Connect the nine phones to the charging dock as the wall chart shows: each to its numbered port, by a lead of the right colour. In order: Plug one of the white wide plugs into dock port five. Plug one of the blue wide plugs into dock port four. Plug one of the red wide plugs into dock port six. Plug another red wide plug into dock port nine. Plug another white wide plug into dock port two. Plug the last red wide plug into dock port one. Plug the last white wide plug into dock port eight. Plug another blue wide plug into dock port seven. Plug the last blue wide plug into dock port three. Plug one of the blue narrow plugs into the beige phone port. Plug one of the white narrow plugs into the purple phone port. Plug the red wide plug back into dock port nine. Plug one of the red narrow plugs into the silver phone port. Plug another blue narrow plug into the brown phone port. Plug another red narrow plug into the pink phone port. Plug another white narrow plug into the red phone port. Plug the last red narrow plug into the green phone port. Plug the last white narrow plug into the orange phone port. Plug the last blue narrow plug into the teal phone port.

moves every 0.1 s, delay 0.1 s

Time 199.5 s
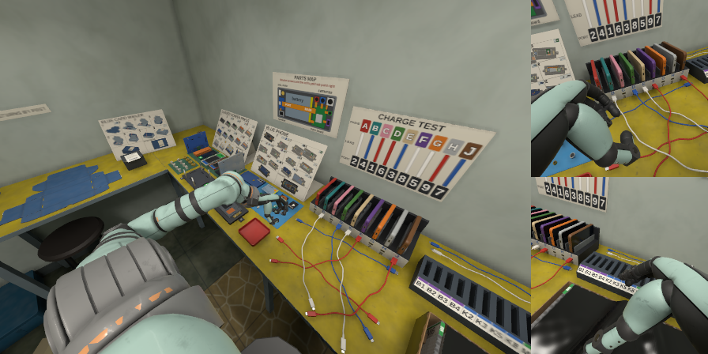C537 R618613246460582541571500570081t513490603i518589604m503590605e590604148 L513613345543582462434500425014t514479590i514442592m505464562e412596315 E544535

B502561560
B502556555
B502551549
B502543542
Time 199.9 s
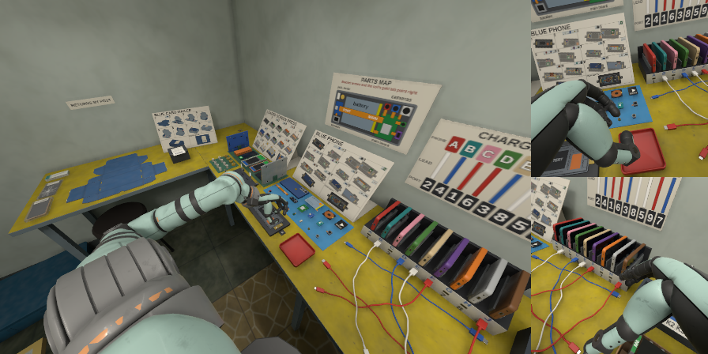C537 R618613246460582541571500570081t513490603i518589604m503590605e591604144 L513613345543582462434500425014t514479590i514442592m505464562e416596314 E544535

B502535534
B501526526
B501517517
B501508508
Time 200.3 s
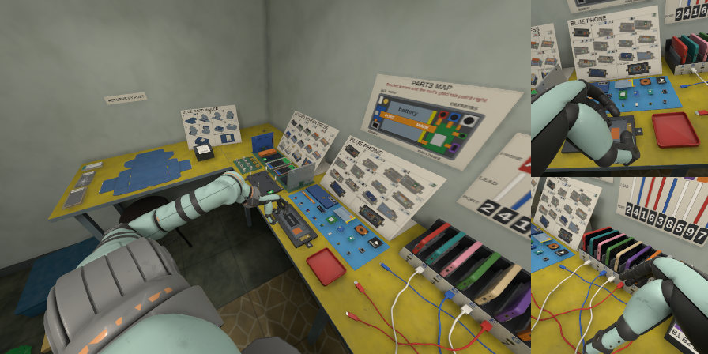C537 R619613245460582541572500570081t513490603i518589604m503590605e592604147 L514613344543582462434500425014t514479590i514442592m505464562e414596315 E544535

hold
hold
hold
hold
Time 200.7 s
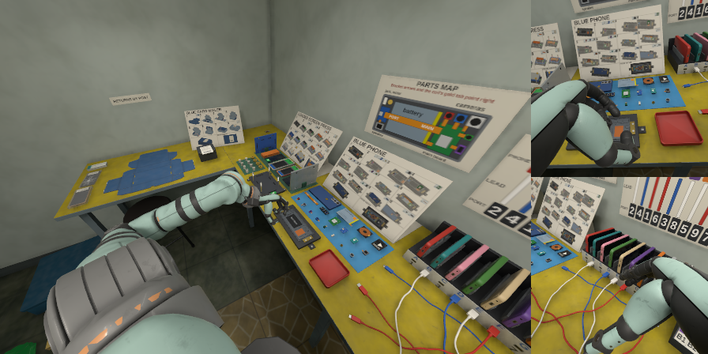C537 R618613246460582542572500570081t513490603i518589604m503590605e590604149 L513613345543582462434500425014t514479590i514442592m505464562e412596317 E544535

hold
hold
hold
hold
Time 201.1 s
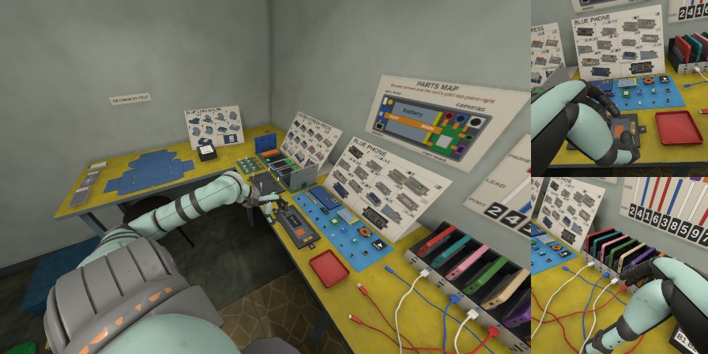C537 R618613246460582541571500570081t513490603i518589604m503590605e591604148 L513613345543582462434500425014t514479590i514442592m505464562e413596316 E544535

hold
hold
E491502
E467506
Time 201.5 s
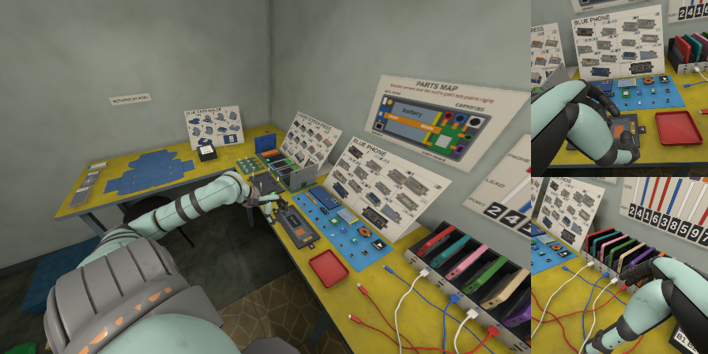C537 R618613246460582541571500570081t513490603i518589604m503590605e590604149 L513613345543582462434500425014t514479590i514442592m505464562e412596316 E544535

E434512
E401518
E378523
E369524
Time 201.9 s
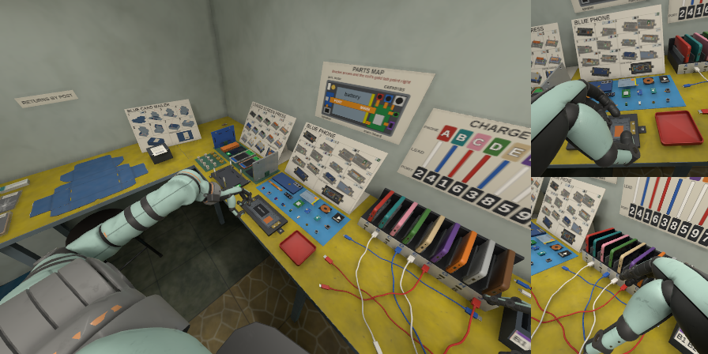C541 R609612279450582528548500588081t513490603i518589604m503590605e611603178 L479612343552582476459500409014t514479590i514442592m505464562e392595286 E527538

E375523
E397519
E430513
hold
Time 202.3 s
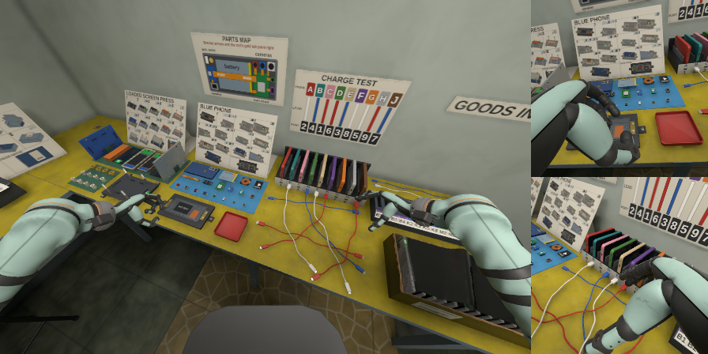C547 R568610327442582498495500600081t513490603i518589604m503590605e623601242 L425610315557582507512500401014t514479590i514442592m505464562e380593221 E495544

hold
hold
hold
hold
hold
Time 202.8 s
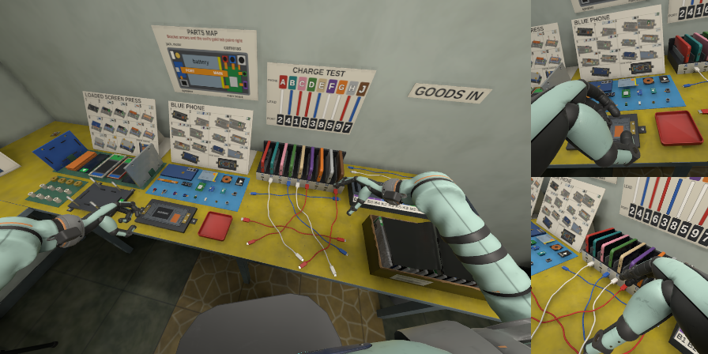C547 R563610331443582494490500599081t513490603i518589604m503590605e622601249 L420610311556582510518500402014t514479590i514442592m505464562e381593214 E492544

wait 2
R490498505500500499500t500509501i500497501m500496500
R478498511501501497500t500514501i500491501m500491500
R468499517501502494500t500516501i500488501m500488500
R461499521501503492500t500514500i500489500m500488500e482505546
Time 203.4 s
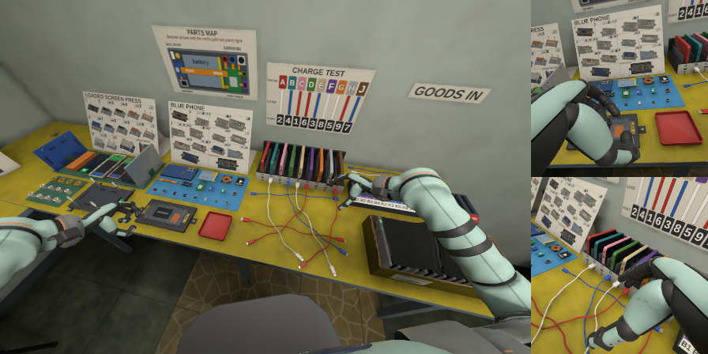C547 R557610335445584495491499600071t513499604i518582606m504584605e621601254 L420610311556582510518500402014t514479590i514442592m505464562e380593214 E492544

R458498524501504491500t500513500i500491499m500488500e475506552
R456498524501504490500t500513500i500490499m500488500e469503553
R455497523502503490500t500512500i500489500m500488500e464501552
R456497523502503490500t500511500i500488500m500488500e459499548
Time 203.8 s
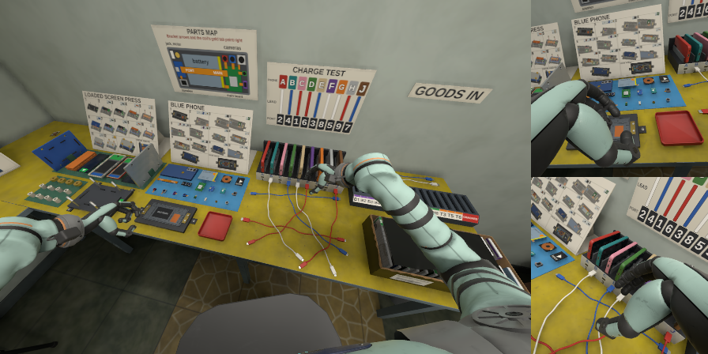C547 R539610345458591499496499600042t513515604i517569605m504569605e611603276 L420610310556582510518500402014t514479590i514442592m505464562e381593214 E492544

R456498523501504490500t500504500i500488500m500488500
R456499523501504490500t500502500i500495500m500495500
R457504523501503490500t500502500i500495500m500495500
R459511524500503490500t500503499m500499499
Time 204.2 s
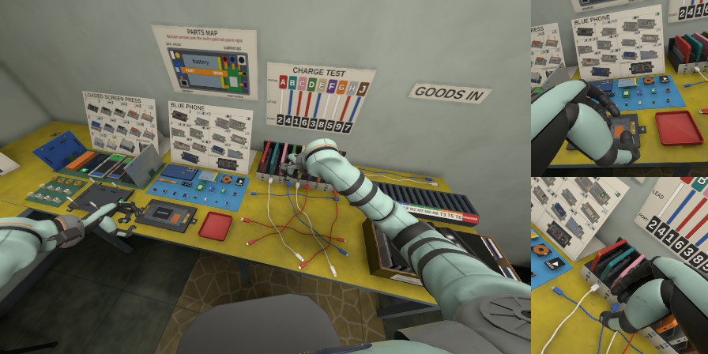C547 R517611357475597502502498600023t513522604i517558605m504557605e587601299 L420610310556582510518500402014t514479590i514442592m505464562e381593214 E492544

R464520522500504491500t502518495i500488497m500493498
R470529520501504491500t500501500i500498500m500499500
R477538517500503491500t501513496i500491497m500495499
R484542514500503491500t499492502i500505501m500502501
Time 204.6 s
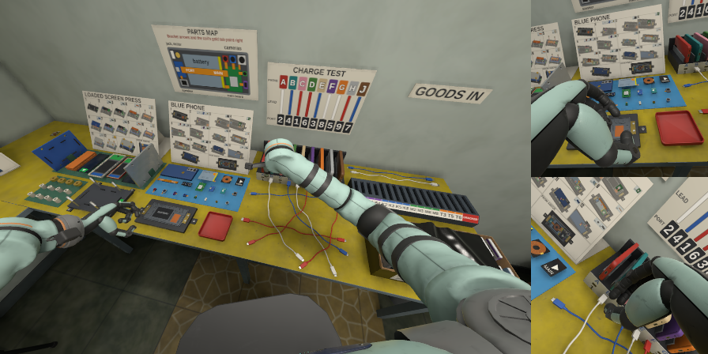C548 R505621366488599503506498600010t514530603i518551604m504554604e573599304 L421610310556582510518500402014t514479590i514442592m505464562e381593213 E492544

R489540512500503491500i500504501
R491536510500502493500
R494530507500501496500
R497523505
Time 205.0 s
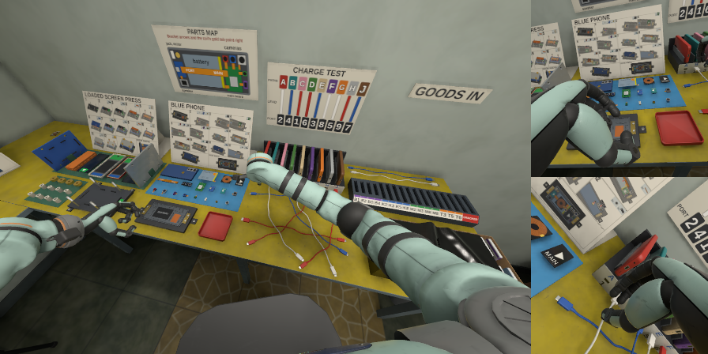C548 R500638371500600503510497599018t513524604i518555605m504555605e561599306 L421610310556582510518500402014t514479590i514442592m505464562e381593213 E492544

R499512502
hold
hold
hold
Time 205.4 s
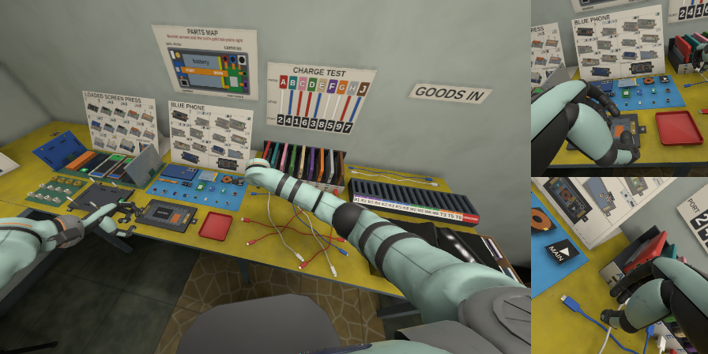C548 R499643372501600503510497599019t513524604i518555605m504555605e559599305 L421610310557582510518500402014t514479590i514442592m505464562e381593213 E492544

R493507501
R486515503500498501500
R485522503500497501500
R487527502e482496500
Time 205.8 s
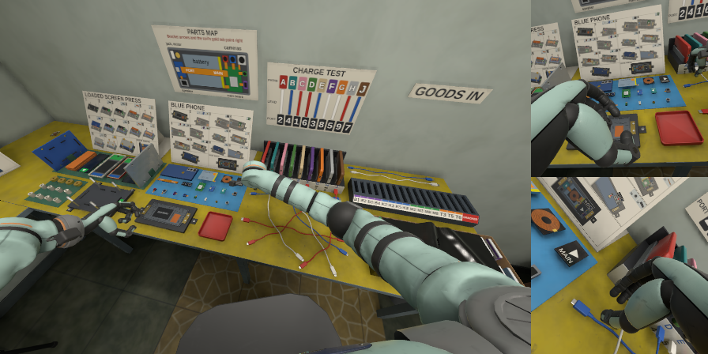C547 R495648374500600502508498600019t513524604i518555605m504555605e555598306 L421610310557582510518500402014t514479590i514442592m505464562e381593213 E492544

R493526500500499501500
R500522499
R501515499
R501509499
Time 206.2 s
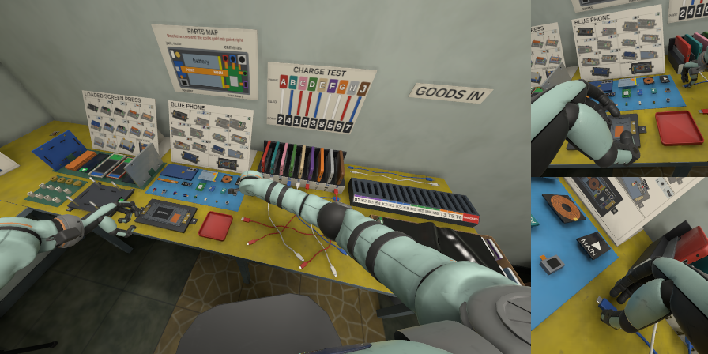C548 R492660374500600502507498600019t513524604i518555605m504555605e548598305 L421609310557582510518500402014t514479590i514442592m505464562e381592213 E492544

R501503499
hold
hold
Rt500499501
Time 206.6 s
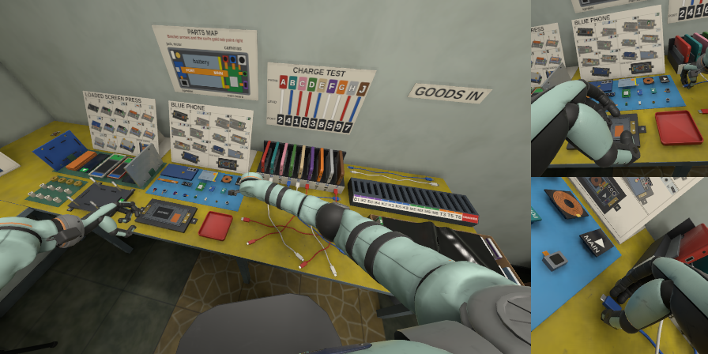C547 R492660374499600502506498600018t513524604i518555605m504555605e548598305 L421609310557582510518500402014t514479590i514442592m505464562e381593214 E492544

Rt500501501i500498500m500498500
Rt500503500i500496500m500496500
R502502499t500504500i500496500m500495500
Rt500505500i500495500m500495500
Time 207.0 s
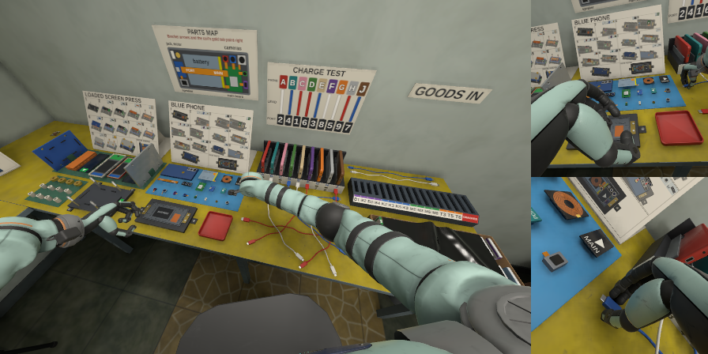C547 R492660374499600502506498600015t512525604i518552605m504552605e548598305 L421609310557582510518500402014t514479590i514442592m505464562e381593214 E492544

Ri500495500m500495500
Rt500505500i500495500m500495500
Rt500502500i500495500m500497500
Rt501504499i500499499m500499499
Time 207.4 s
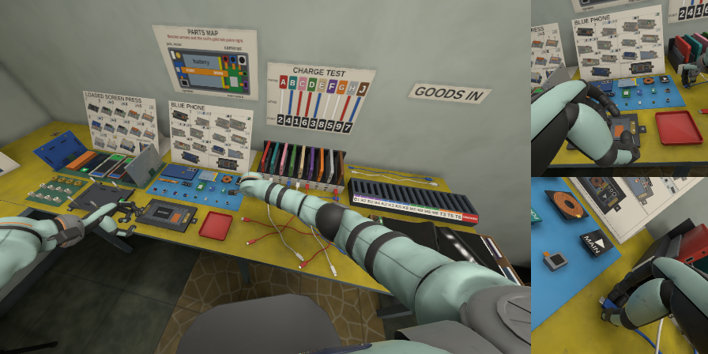C547 R492660374499600502506498600010t512525605i518548606m504548606e548598305 L421609311557582510518500402014t514479590i514442592m505464562e381593214 E492544

Rt501509497i500497498
Rt501510497i500497498m500499499
R502502500i500496499m500498499
R502499500t501510498
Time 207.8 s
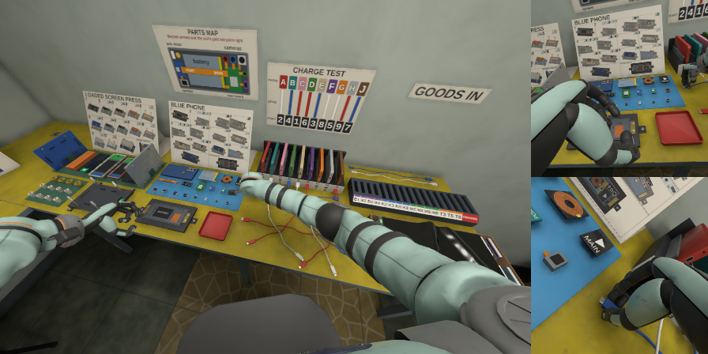C547 R492660374499600502506498600009t513526604i518547605m503548605e548598305 L421609311557582510518500402014t514479590i514442592m505464562e381593214 E492544

R501494500
R501487499
R501480498t500508498i499495498m500497499
R501474497
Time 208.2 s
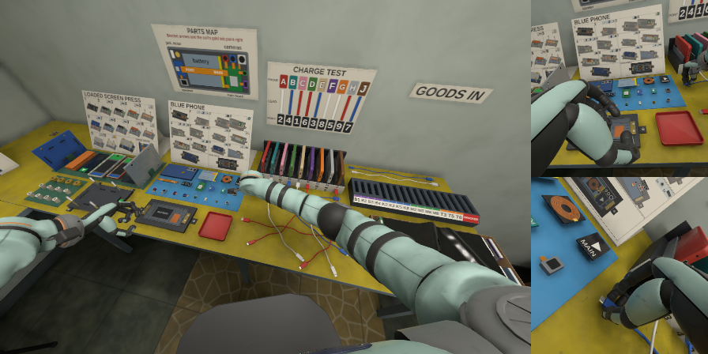C548 R492657374499600502507498600008t513527605i518548606m503548605e549598304 L421610310557582510518500402014t514479590i514442592m505464562e381592213 E492544

R501473497
R501482498
hold
R501498500
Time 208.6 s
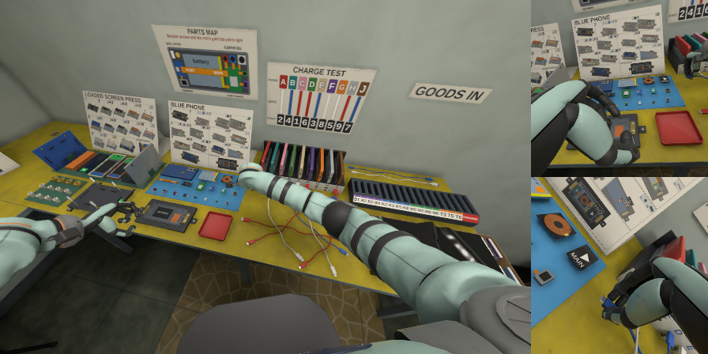C548 R492648373499600502506498600008t512527605i517548605m503549605e552598306 L421609310557582510518500402014t514479590i514442592m505464562e381593214 E492544

hold
R501497499
R501489499
R502480500e504494505
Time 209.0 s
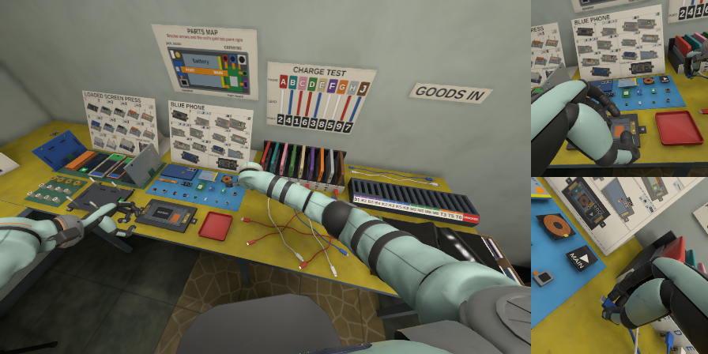C548 R492648373499600502507498600008t512527605i517548605m503549605e552597306 L421609310557582510518500402014t514479590i514442592m505464562e381592213 E492544

R502475500501499502500e508494505
R502473499501499505500e511497503
R503472499501500508500t501504499i500498500m500499500e513498503
R503471499500500509500t500498501i501502501m500500501
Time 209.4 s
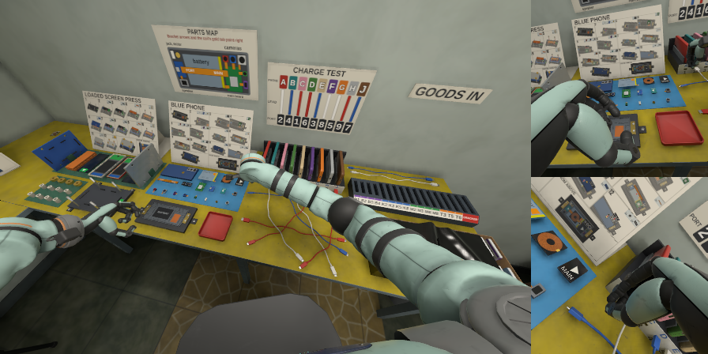C548 R492636374492600504506497600000t513534603i517544604m503545604e557596308 L421610310557582510518500402014t514479590i514442592m505464562e381593213 E492544

R503464499500500509500t500500501i501499501m500497501
R503455500501500510500i500498501m500496501
R503450499501500512500t500502501
R503447499501500515500t500503501i500497500
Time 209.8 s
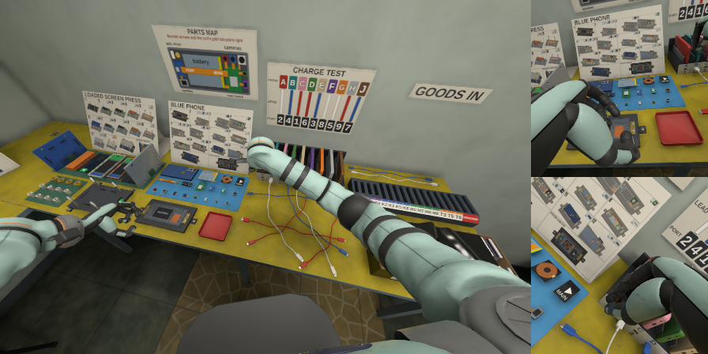C548 R492617374477597505507497600000t513533604i518544606m503542606e563594309 L421610310557582510518500402014t514479590i514442592m505464562e381593213 E492544

R503457499501500514500t500501500e511493505
R503479499t501505498i500495498m500498499
Rt501505498
Ri499497499m500499499
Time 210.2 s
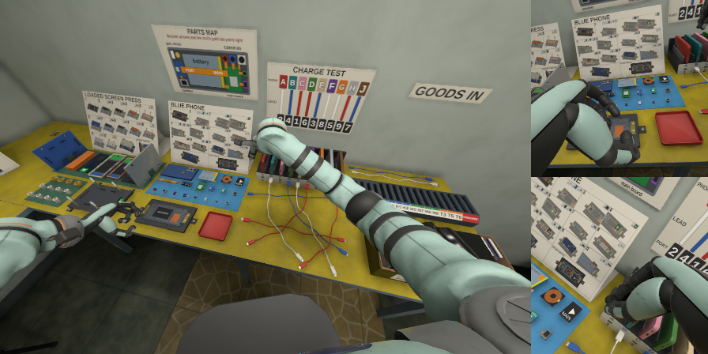C548 R492606374465593505507497600000t513534604i518542605m503541605e566593310 L421609310557582510518500402014t514479590i514442592m505464562e381593213 E492544

R501498499i499497499
R501498499
hold
Rt501500500i500503501m500498498
Rt500486503i500514503m501492488
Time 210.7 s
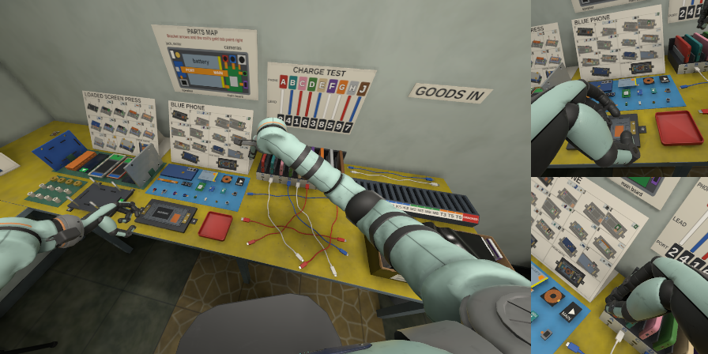C548 R492606374465594505507497600000t512535604i517542606m503541605e566592310 L421610310557582510518500402014t514479590i514442592m505464562e381593213 E492544

Rt499469502i499533502m502490472
Rt498461499i498538499m502495465
Rt501469497i497533496m501502472
Rt501479496i496519495m500504486
